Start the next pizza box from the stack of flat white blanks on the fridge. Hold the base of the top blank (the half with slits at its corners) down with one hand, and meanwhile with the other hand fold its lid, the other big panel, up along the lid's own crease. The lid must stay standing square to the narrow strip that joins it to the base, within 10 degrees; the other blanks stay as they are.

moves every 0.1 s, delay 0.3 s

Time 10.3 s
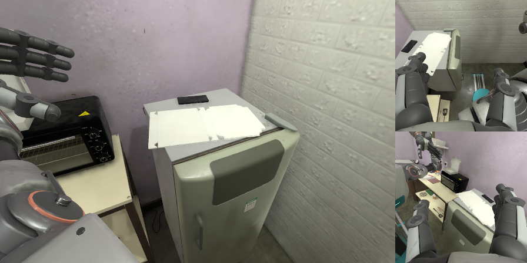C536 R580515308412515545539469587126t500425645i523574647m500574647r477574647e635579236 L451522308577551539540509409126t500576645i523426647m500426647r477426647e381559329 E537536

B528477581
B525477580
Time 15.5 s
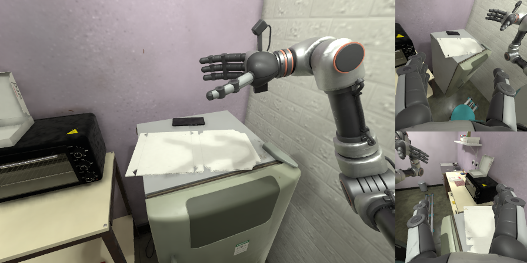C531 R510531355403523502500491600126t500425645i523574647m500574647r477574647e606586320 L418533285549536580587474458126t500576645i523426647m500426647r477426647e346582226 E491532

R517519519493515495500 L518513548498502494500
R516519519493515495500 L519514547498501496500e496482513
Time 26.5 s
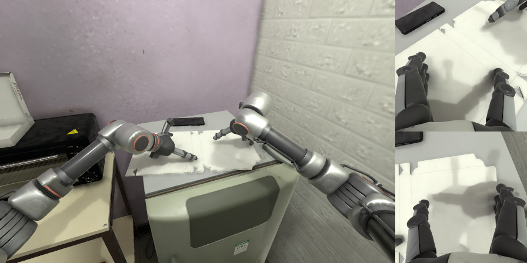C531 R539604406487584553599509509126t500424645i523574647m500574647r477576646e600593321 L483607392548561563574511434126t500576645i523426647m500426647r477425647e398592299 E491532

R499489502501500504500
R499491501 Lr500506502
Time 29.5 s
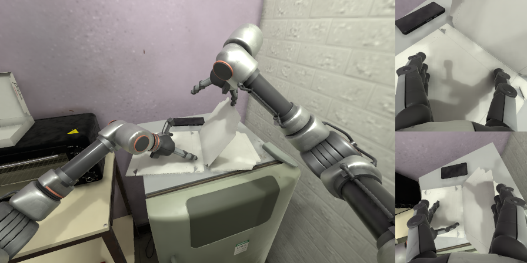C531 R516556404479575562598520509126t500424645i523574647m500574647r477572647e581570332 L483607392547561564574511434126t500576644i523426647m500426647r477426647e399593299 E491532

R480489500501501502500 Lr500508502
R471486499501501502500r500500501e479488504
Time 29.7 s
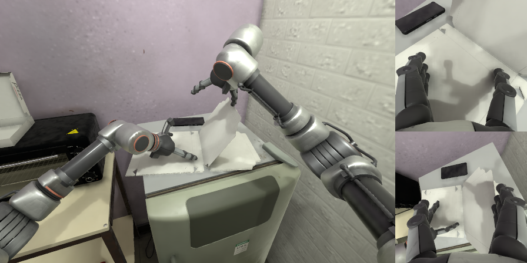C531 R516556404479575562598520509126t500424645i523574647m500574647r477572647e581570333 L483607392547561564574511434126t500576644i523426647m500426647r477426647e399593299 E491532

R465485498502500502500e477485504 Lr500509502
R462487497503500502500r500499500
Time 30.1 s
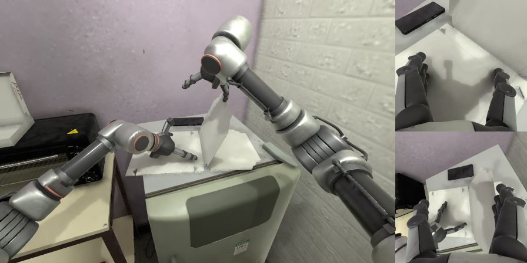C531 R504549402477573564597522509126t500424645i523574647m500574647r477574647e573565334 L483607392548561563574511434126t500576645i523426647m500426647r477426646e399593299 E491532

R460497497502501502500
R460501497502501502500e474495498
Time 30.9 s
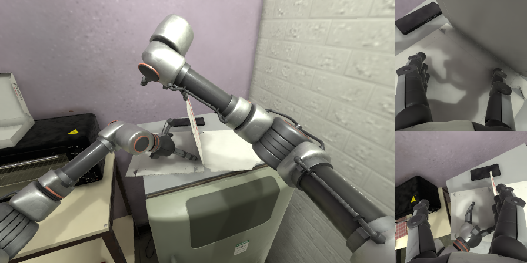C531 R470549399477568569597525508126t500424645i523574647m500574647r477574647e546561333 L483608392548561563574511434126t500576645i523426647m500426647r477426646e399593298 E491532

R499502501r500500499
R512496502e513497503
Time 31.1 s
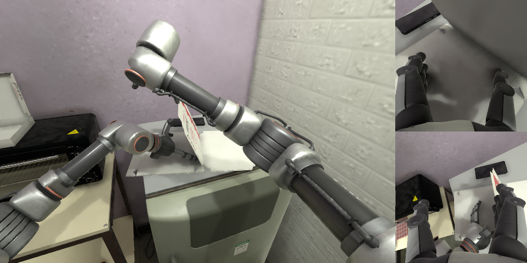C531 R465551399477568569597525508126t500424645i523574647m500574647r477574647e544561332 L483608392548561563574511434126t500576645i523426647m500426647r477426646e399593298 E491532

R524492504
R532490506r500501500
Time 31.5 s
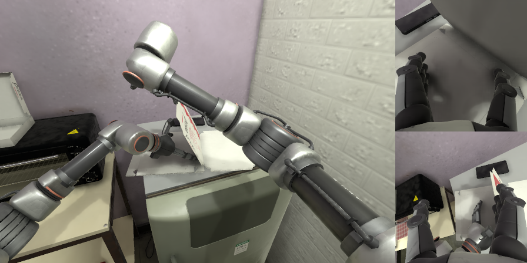C531 R468549399476568569596525508126t500424645i523574647m500574647r477574646e546560333 L483607392547561564574511434126t500576644i523426647m500426647r477426647e399593299 E491532

R533496505 Lt500497502r500509503
R526495505498500500500r500499500e519497502
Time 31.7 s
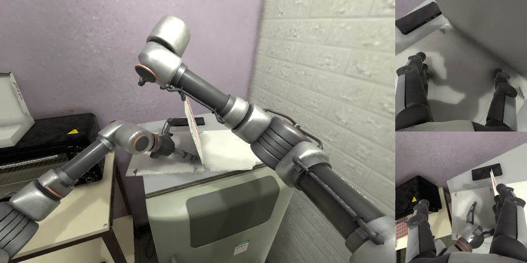C531 R476547400476568569596525508126t500424645i523574647m500574647r477575646e551561334 L483607392548561563574511434126t500576644i523426647m500426647r477426647e399593299 E491532

R521492505498500500500 Lr500509502
R524487504498500499500
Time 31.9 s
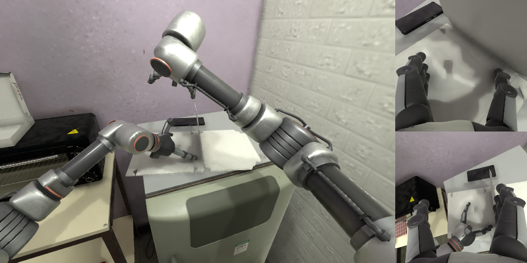C531 R483546400476569568596525509126t500424645i523574647m500574647r477575646e557562334 L483607392548561563574511434126t500576644i523426647m500426647r477426647e399593299 E491532

R528483504
R519489504499500499500
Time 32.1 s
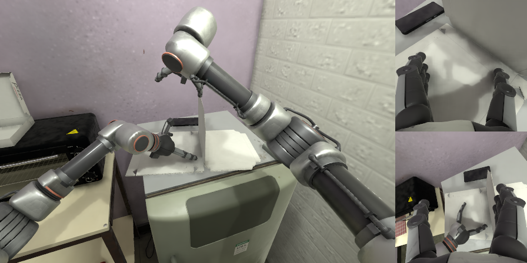C531 R488544401476570567596526509126t500425645i523574647m500574647r477574647e560560334 L483607392548561563574511434126t500576645i523426647m500426647r477426647e399593298 E491532

R507498503r500501500
Lt500497501
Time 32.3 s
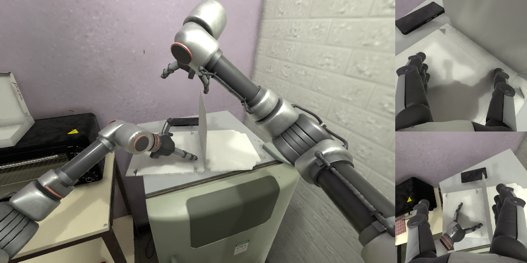C531 R495540401476571567597525508126t500425645i523574647m500574647r477573646e563558334 L483607392548561563574511434126t500576645i523426647m500426647r477426646e399593298 E491532

Lr500508503
hold
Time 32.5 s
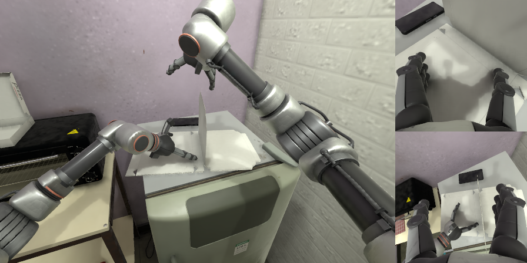C531 R496539402476571566597524508126t500425645i523574647m500574647r477574646e564558335 L483607392548561563574511434126t500576645i523426647m500426647r477426646e398593299 E491532

hold
hold
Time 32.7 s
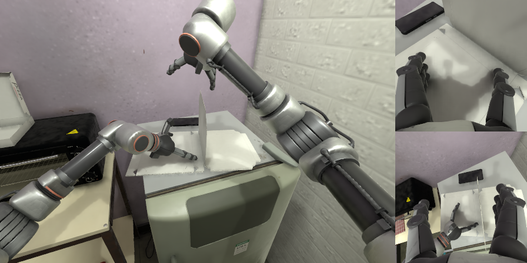C531 R496539402477571566597524508126t500425645i523574647m500574647r477574646e564558335 L483607392548561563574511434126t500576645i523426647m500426647r477426646e399593299 E491532

R499501503
hold
R500501502
hold
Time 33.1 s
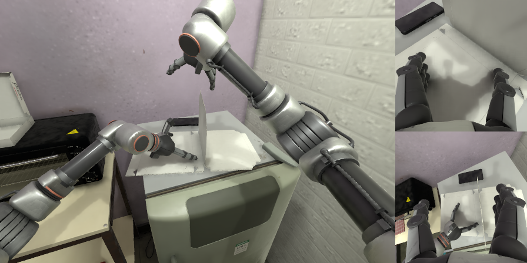C531 R496539402477571566597524508126t500425645i523574647m500574647r477574646e564558335 L483607392548561563574511434126t500576645i523426647m500426647r477426646e399593299 E491532

hold
R505494494 L499496498r500508503
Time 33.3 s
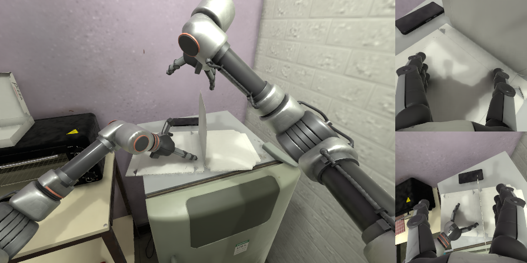C531 R496539402477571566597524508126t500425645i523574647m500574647r477574646e564557335 L483607392548561563574511434126t500576645i523426647m500426647r477426646e399593299 E491532

R511486484 L497485494
R518482472e517496500 L494471485t500500501r500504502
R522482460e519498500 L491465474t500502500r500496499
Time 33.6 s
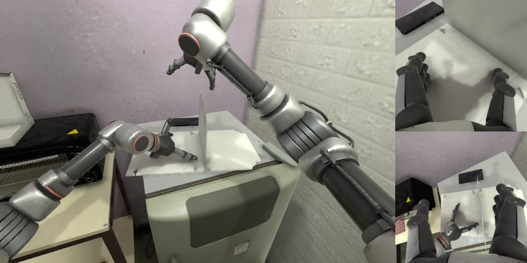C531 R497538400477571566597524508126t500425645i523574647m500574647r477574646e565557334 L483607391547562563574511434126t500574645i523426647m500426647r477429647e398593298 E491532

R523486454e517501499 L488466467t500502499r500493498
R521491454e524497498 L487471465
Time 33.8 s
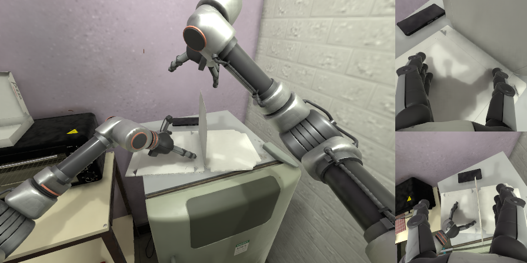C531 R501534394476571566597524508126t500425645i523574647m500574647r477574646e568556333 L482601388547562563574511434126t500574646i523426647m500426647r477433649e396590297 E491532

R518495459e534485495 L487478468
R516498466e534483494 L488483472r500498499
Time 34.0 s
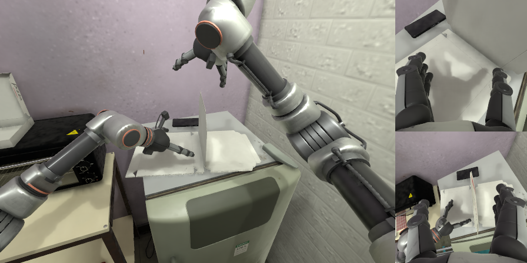C531 R506531384476571567597525508126t500425645i523574647m500574647r477574646e572557334 L479594381547561563574511434126t500575646i523426647m500426647r477430648e390588296 E491532

R514500473e528487494 L491488477
R510500481499499500500e520491495 L494491482
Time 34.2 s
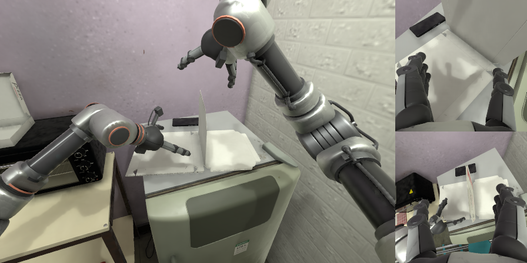C531 R510529375476570567597525508126t500425645i523574647m500574647r477574646e579553333 L476588374547561564574511434126t500575645i523426647m500426647r477427647e386586294 E491532

R505500490 L496496490
hold
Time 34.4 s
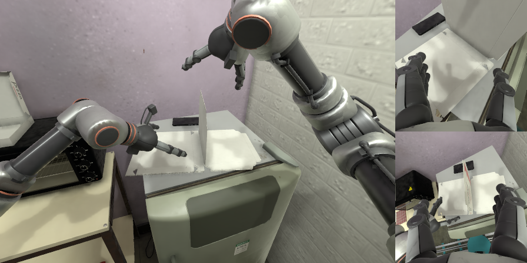C531 R513529369477571567597524508126t500425645i523574647m500574647r477574646e585551331 L474585368547561563574511434126t500576645i523426647m500426647r477426647e382585291 E491532

hold
hold
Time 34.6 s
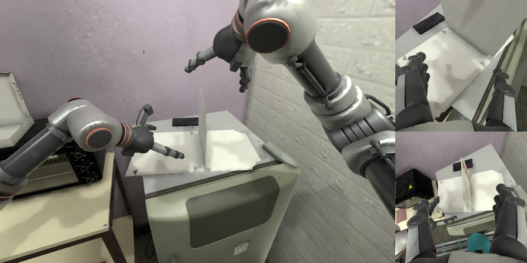C531 R514529366476570567597524509126t500425645i523574647m500574647r477574646e588550331 L473584366547561563574511434126t500576645i523426647m500426647r477426647e381584291 E491532

hold
R501500499
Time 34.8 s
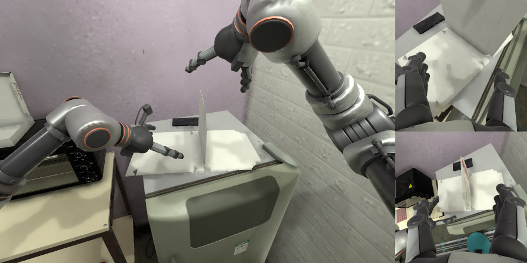C531 R514529366476571566597524509126t500425645i523574647m500574647r477574646e588550331 L473584366547561563574511434126t500576645i523426647m500426647r477426647e381584291 E491532

hold
L501500499
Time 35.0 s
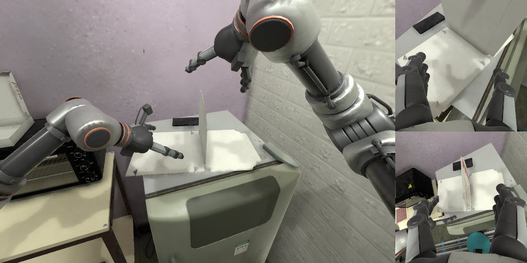C531 R514529366476571566597524509126t500425645i523574647m500574647r477574646e588550331 L473584366547562563574511434126t500576645i523426647m500426647r477426647e381584290 E491532

hold
hold
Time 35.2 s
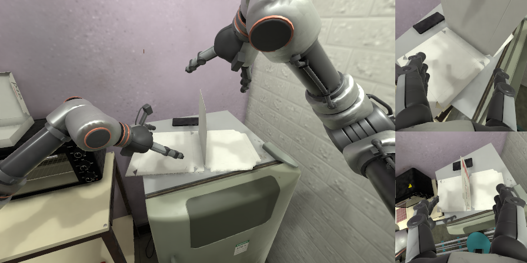C531 R515529366476571566597524509126t500425645i523574647m500574647r477574646e588550331 L473584366547561563574511434126t500576645i523426647m500426647r477426647e381584291 E491532

L500500500
hold
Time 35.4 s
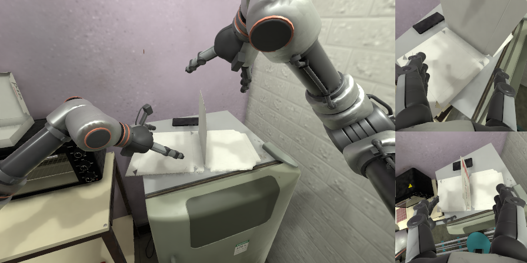C531 R515529366476571566597524509126t500425645i523574647m500574647r477574646e588550331 L473584366547561563574511434126t500576645i523426647m500426647r477426647e381584291 E491532

hold
hold
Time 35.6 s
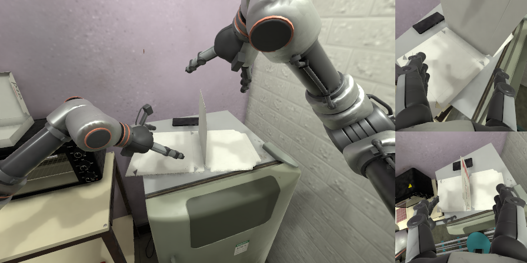C531 R515529366476571566597524509126t500425645i523574647m500574647r477574646e588550331 L473584365547562563574511434126t500576645i523426647m500426647r477426647e381584291 E491532

hold
hold
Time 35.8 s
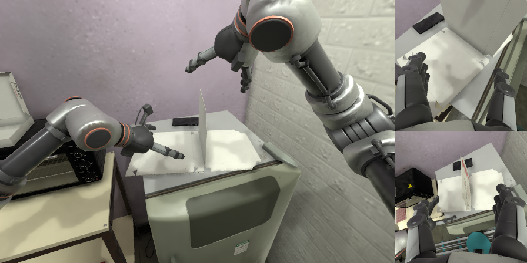C531 R515529366476571566597524509126t500425645i523574647m500574647r477574646e588550331 L473584366547561563574511434126t500576645i523426647m500426647r477426647e381584291 E491532

hold
hold
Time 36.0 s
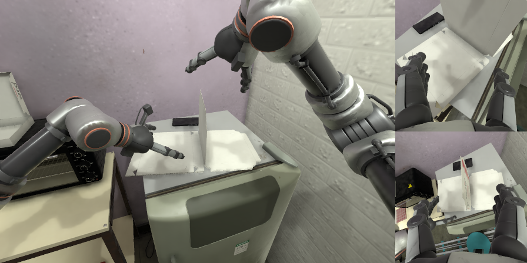C531 R515529366476571566597524509126t500425645i523574647m500574647r477574646e588550331 L473584365547561563574511434126t500576645i523426647m500426647r477426647e381584291 E491532

hold
hold
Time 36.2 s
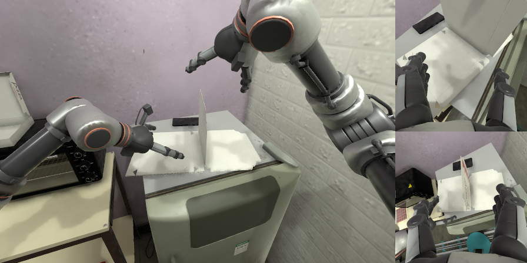C531 R515529366476571566597524509126t500425645i523574647m500574647r477574646e588550331 L473584365547562563574511434126t500576645i523426647m500426647r477426647e381584291 E491532

hold
hold
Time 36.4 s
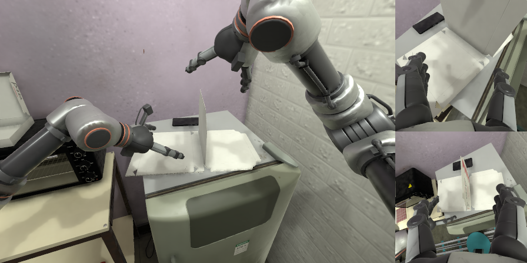C531 R515529366476571566597524509126t500425645i523574647m500574647r477574646e588550331 L473584366547561563574511434126t500576645i523426647m500426647r477426647e381584291 E491532

hold
hold
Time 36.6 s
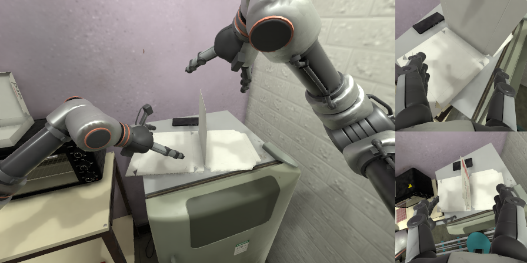C531 R515529366476571566597524509126t500425645i523574647m500574647r477574646e588550331 L473584366547561563574511434126t500576645i523426647m500426647r477426647e381584291 E491532

done
